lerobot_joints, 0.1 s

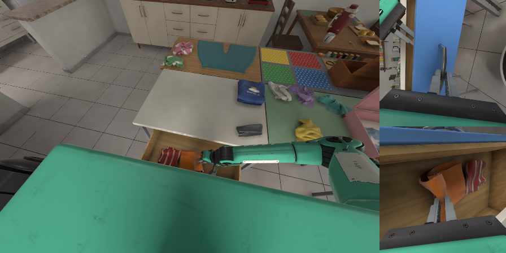R joints 59 31 -115 110 -140 34 100, 354 -3 750, 1 53 -85, 1 85 53, 11. L joints 9 30 -109 105 -63 -89 18, 199 64 719, 87 -14 -46, -46 5 -89, 12. Torso joints 726. Base. Head 12 58. Camera 121 15 1502, 52 11 -85, 21 -98 0
{"right_j1.pos": 58.6, "right_j2.pos": 31.4, "right_j3.pos": -115.2, "right_j4.pos": 110.1, "right_j5.pos": -139.7, "right_j6.pos": 33.7, "right_j7.pos": 99.6, "right_grip.pos": 10, "left_j1.pos": 8.7, "left_j2.pos": 29.5, "left_j3.pos": -109.2, "left_j4.pos": 105.5, "left_j5.pos": -62.6, "left_j6.pos": -89.5, "left_j7.pos": 18.2, "left_grip.pos": 10, "t1.pos": 725.9, "forward.pos": 0.0, "left.pos": 0.0, "turn_left.pos": 0.0, "pan.pos": 11.9, "tilt.pos": 58.0}

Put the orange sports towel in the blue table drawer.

{"right_j1.pos": 57.5, "right_j2.pos": 33.1, "right_j3.pos": -115.5, "right_j4.pos": 108.9, "right_j5.pos": -140.1, "right_j6.pos": 29.7, "right_j7.pos": 97.8, "right_grip.pos": 6, "left_j1.pos": 8.7, "left_j2.pos": 29.4, "left_j3.pos": -109.3, "left_j4.pos": 105.5, "left_j5.pos": -62.4, "left_j6.pos": -89.3, "left_j7.pos": 17.7, "left_grip.pos": 0, "t1.pos": 725.8, "forward.pos": 0.2, "left.pos": -0.1, "turn_left.pos": 0.0, "pan.pos": 11.9, "tilt.pos": 58.0}
